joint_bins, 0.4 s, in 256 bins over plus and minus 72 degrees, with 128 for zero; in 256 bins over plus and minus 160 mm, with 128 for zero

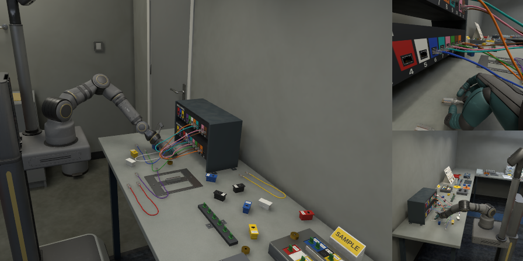R joints 143 -69 130 103 37 -8 90, 589 -137 1, 68 2 -73, 3 -100 0, 12, tips 15 22 91, 15 56 92, 5 36 62. Torso joints 586. Base. Camera -11 -1476 706, 44 82 -36, 89 -45 5

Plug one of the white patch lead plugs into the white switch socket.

140 140 139 131 110 116 123 38 128 128 128 128 128 128 128 128 128 128 128 128 128
